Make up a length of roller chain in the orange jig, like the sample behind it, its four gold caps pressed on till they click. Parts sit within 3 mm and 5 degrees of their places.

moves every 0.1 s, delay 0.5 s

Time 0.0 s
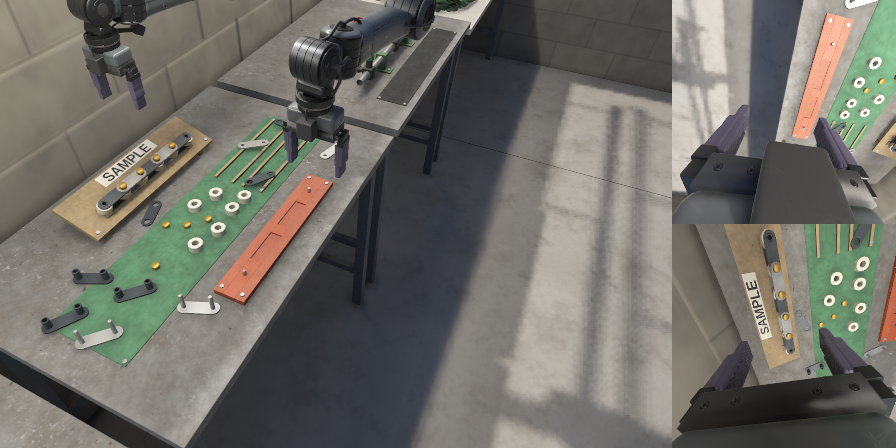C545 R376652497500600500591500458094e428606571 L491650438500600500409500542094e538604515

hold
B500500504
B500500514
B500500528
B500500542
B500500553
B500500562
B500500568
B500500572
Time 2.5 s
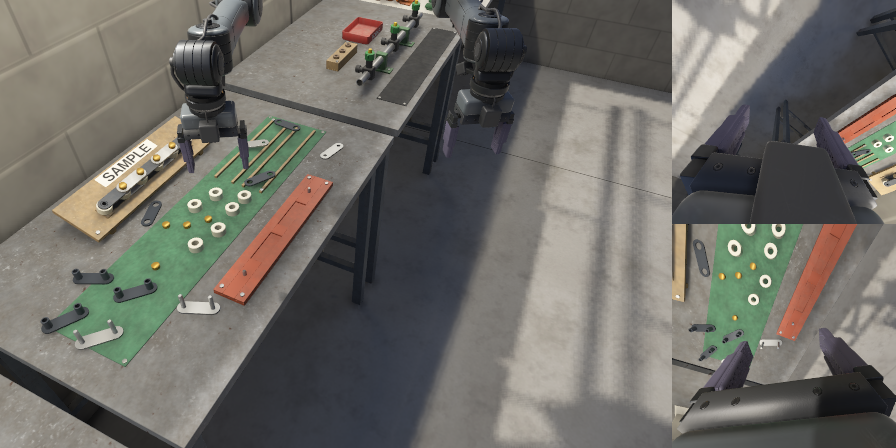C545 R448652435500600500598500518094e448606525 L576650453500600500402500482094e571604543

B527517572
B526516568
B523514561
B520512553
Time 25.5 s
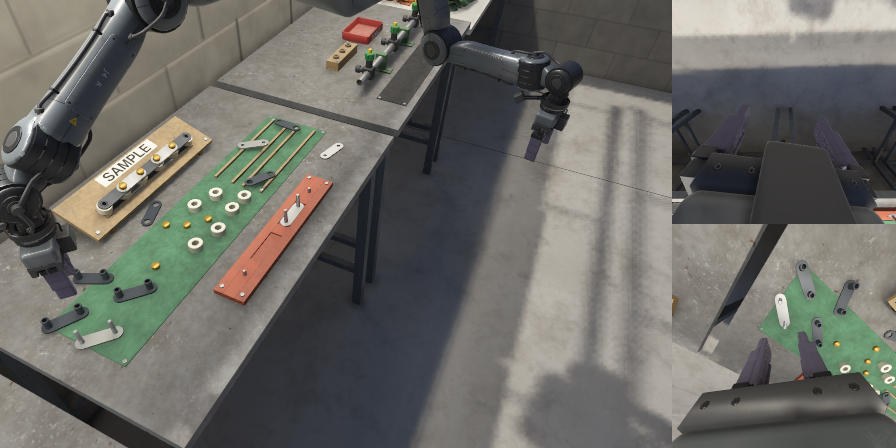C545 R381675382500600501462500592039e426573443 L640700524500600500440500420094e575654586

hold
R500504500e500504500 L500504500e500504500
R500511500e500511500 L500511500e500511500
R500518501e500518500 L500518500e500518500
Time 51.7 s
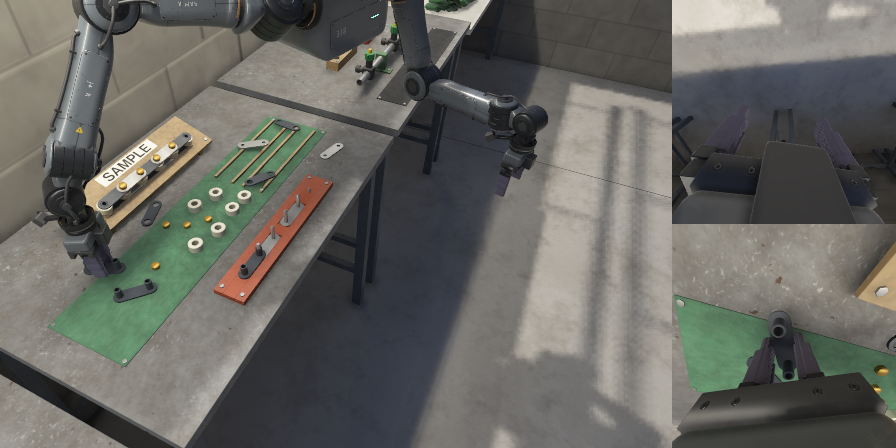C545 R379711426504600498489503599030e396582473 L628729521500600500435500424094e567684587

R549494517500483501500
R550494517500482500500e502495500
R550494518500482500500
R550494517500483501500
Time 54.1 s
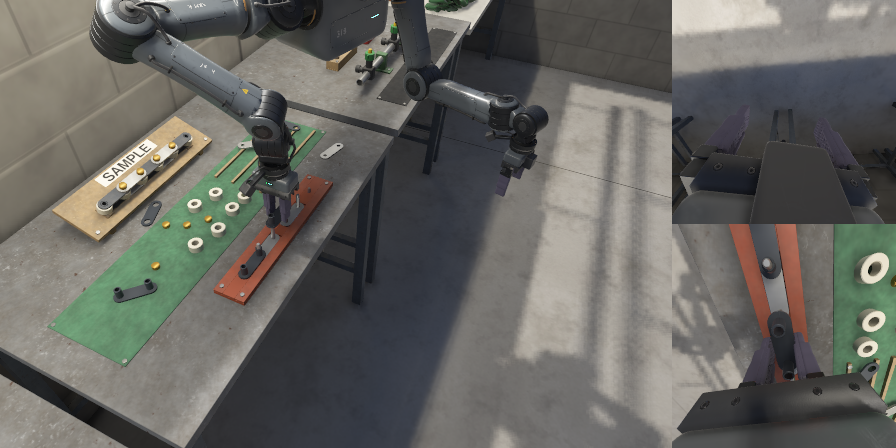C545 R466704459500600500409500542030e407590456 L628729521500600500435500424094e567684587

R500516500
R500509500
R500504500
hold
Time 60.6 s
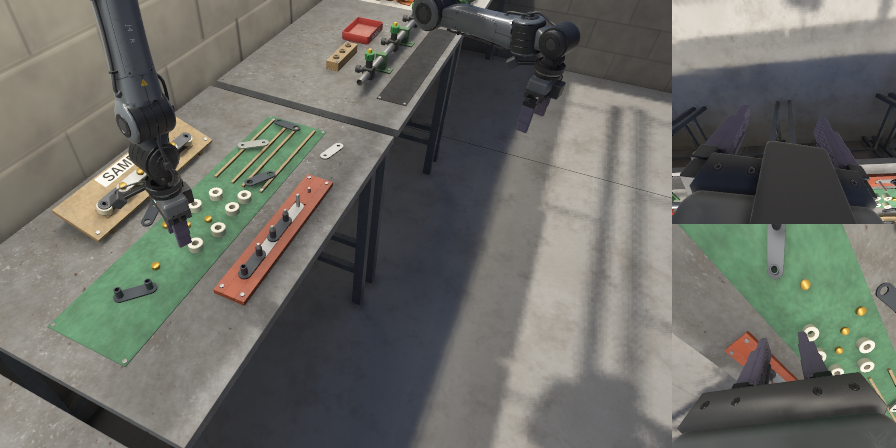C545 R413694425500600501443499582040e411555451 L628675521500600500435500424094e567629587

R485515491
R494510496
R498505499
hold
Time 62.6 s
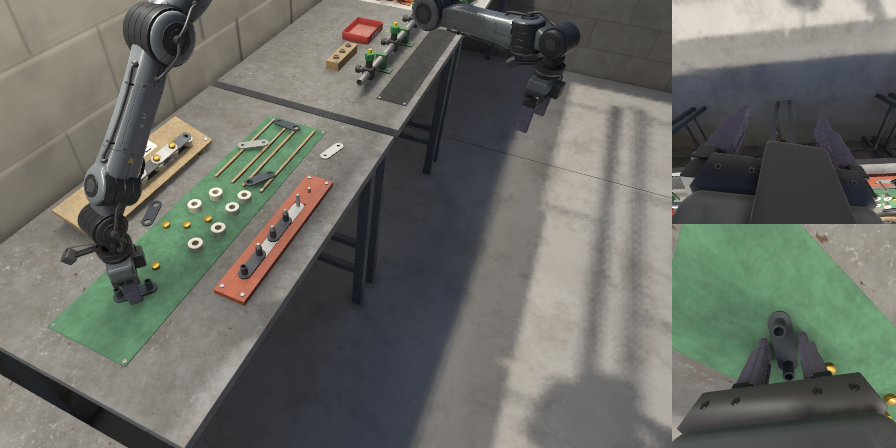C545 R390719410500600500461500592040e422593457 L628675521500600500435500424094e567629587

hold
hold
R502493502
R506486505500499500500
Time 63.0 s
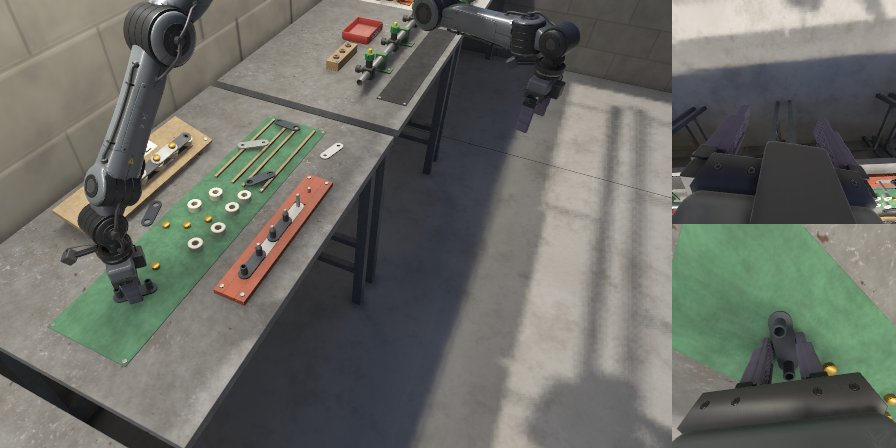C545 R390719410500600500461500592030e422593457 L628675521500600500435500424094e567629587

R516482512500497500500
R529484523500495500500
R537488531500492500500
R540492534501490499500
R541494533501490499500
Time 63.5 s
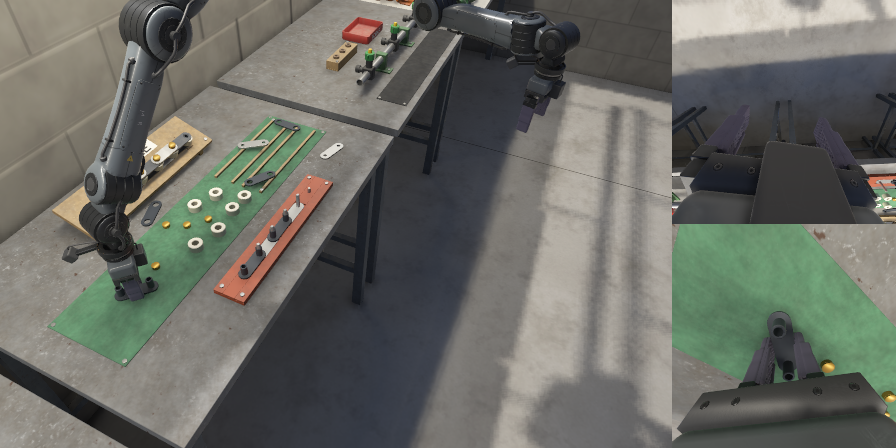C545 R392716411500600500460500592030e420586454 L628675521500600500435500424094e567629587

R541495533500490500500
R540495533500490500500
R540494533501490499500
R540494533501490499500
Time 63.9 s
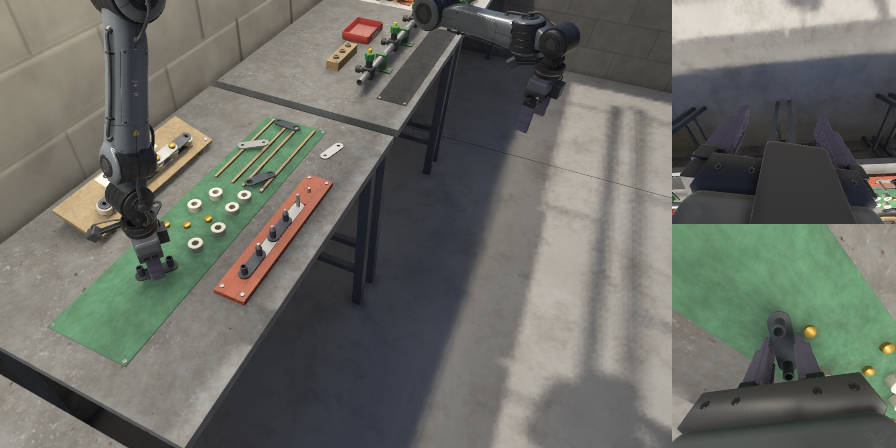C545 R406710424499600500450500587030e415569451 L628675521500600500435500424094e567629587

R540494532500490500500
R540495533500490500500
R540495533500490500500
R539494533501490500500
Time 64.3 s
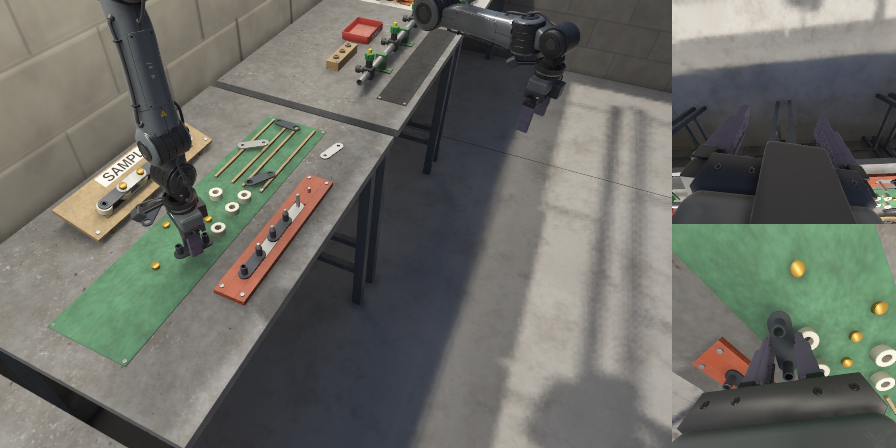C545 R423708439499600500437500578030e413564451 L628675521500600500435500424094e567629587

R539494532501490500500e508510496
R539495532500490500500e511513495
R541494532500490499500
R539494534501490500500
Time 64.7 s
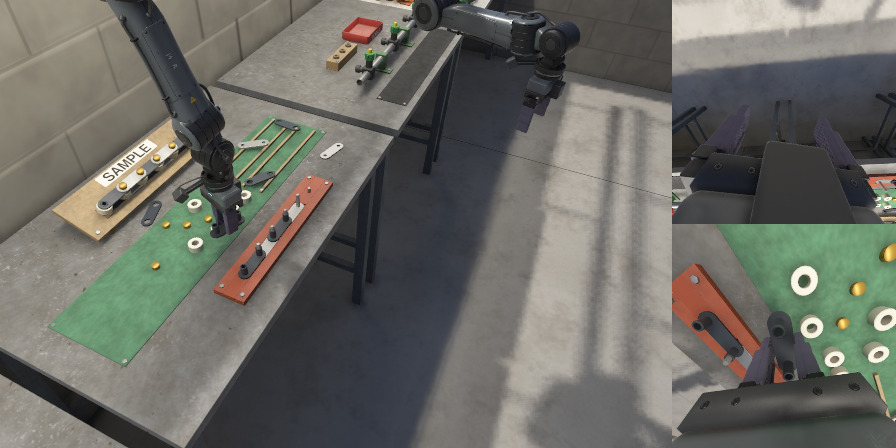C545 R443705456499600500424500565030e414565450 L628675521500600500435500424094e567629587

R539495533500491500500
R539495532500492500500
R537495531500493500500
R528500522500496500500
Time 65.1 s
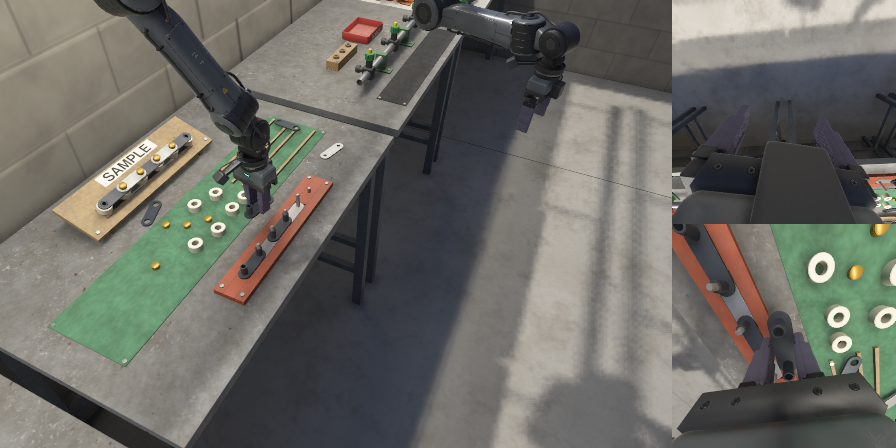C545 R458703469500600500416500554030e418570449 L628675521500600500435500424094e567629587

R517507513500498500500
R507508506
R502506503
R500503500
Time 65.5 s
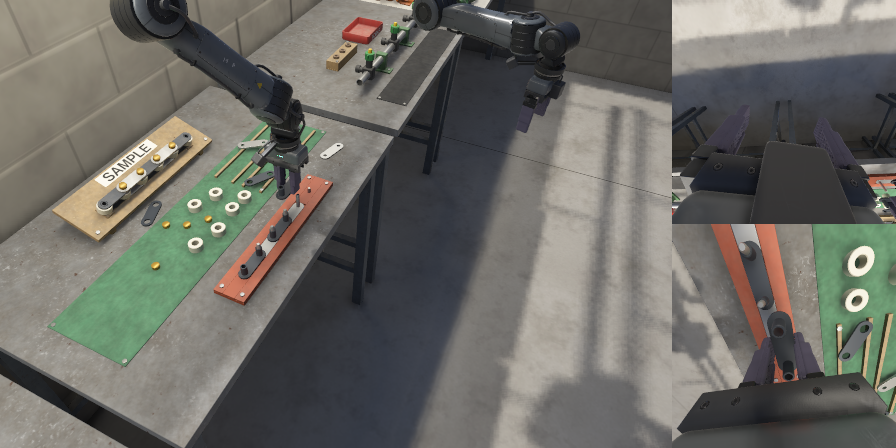C545 R477701485500600500409500543030e426582448 L628675521500600500435500424094e567629587

R500501500
hold
hold
R500502499
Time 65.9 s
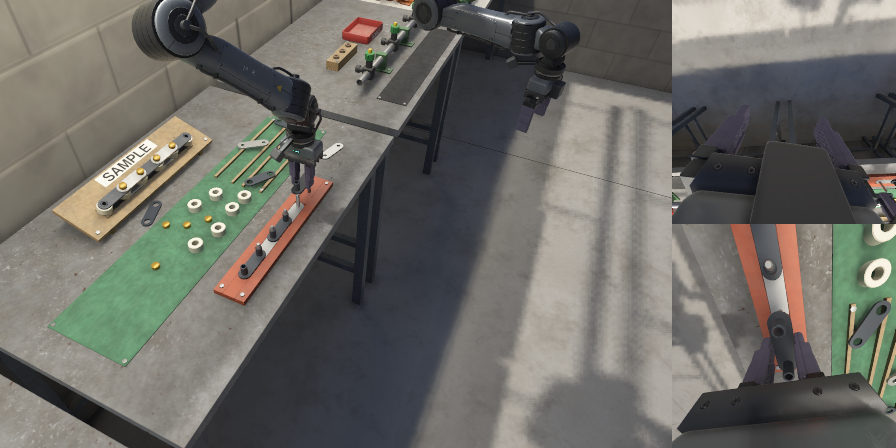C545 R479704487499600500409500542030e430587449 L628675521500600500435500424094e567629587

R500504499
R500510499
R500517500
R500520500
R500520500
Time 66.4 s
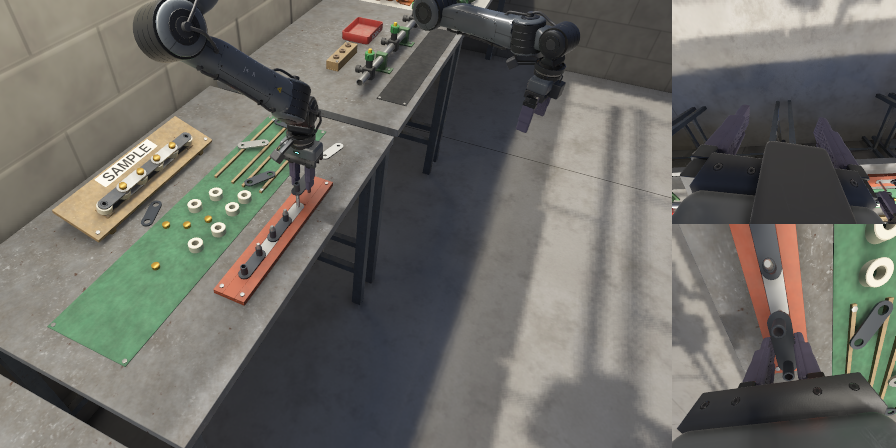C545 R479705487499600500409500542030e430588449 L628675521500600500435500424094e567629587

R500515500
R500510500
hold
hold
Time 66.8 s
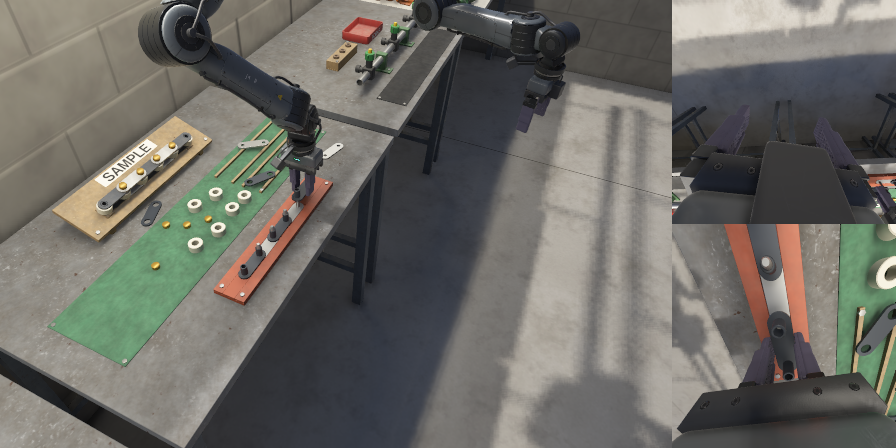C545 R479712487499600500409500541030e432592450 L628675521500600500435500424094e567629587

R500500500
hold
R500500500500500500510
hold
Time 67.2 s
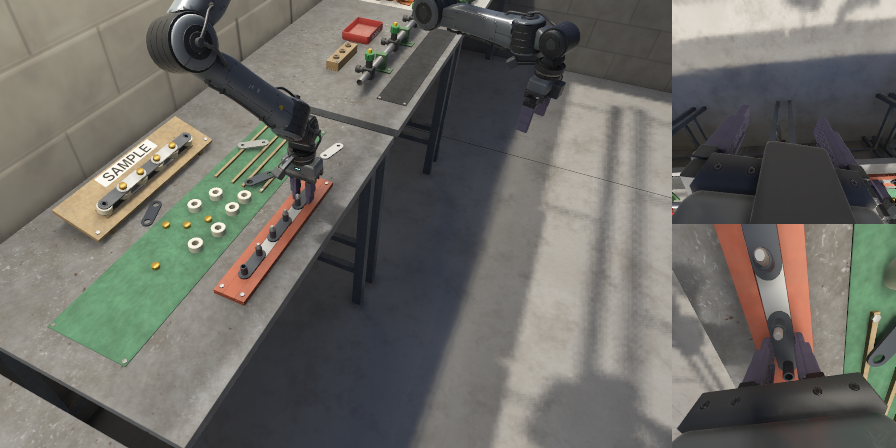C545 R479716487500600500409500542030e433594451 L628675521500600500435500424094e567629587

hold
hold
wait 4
R500490500
R499479500500500500505
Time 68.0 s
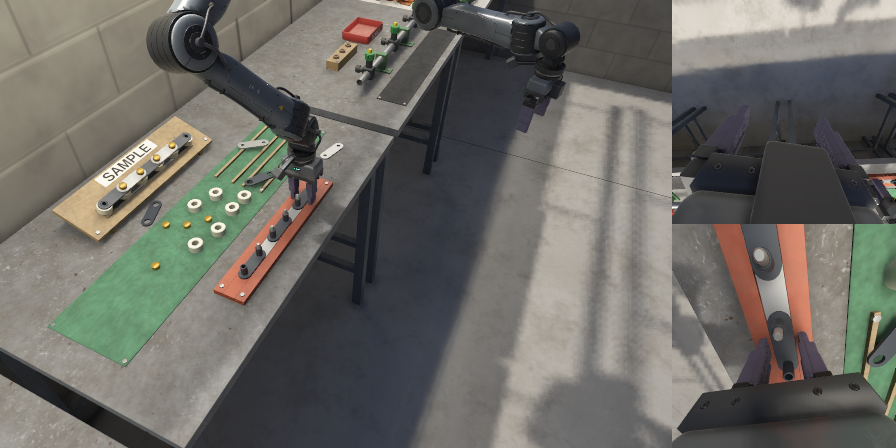C545 R479716487500600500409500542040e433594451 L628675521500600500435500424094e567629587

R495471499e491481493
R488470501e487476493
R470483502
R454499503
R446507504
R447509504
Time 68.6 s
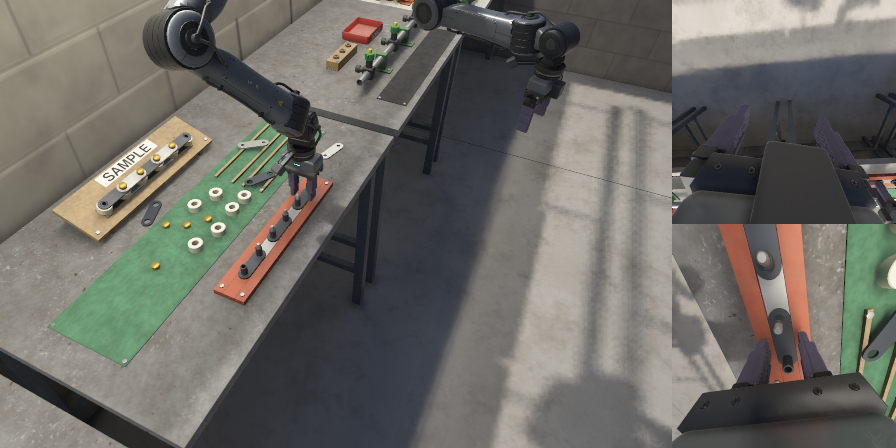C545 R479708487500600500409500542040e430589449 L628675521500600500435500424094e567629587

R449510503
R453511503
R468512502
R484512501
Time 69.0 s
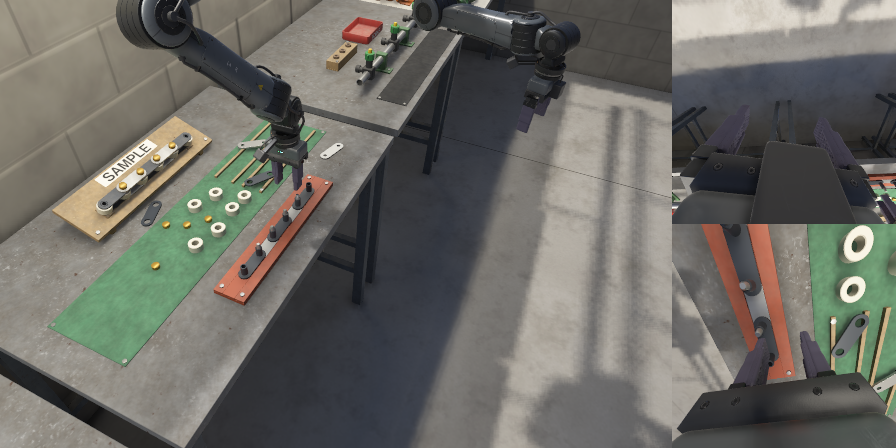C545 R461705488499600500409499542045e421579450 L628675521500600500435500424094e567629587

R495508501
hold
hold
hold
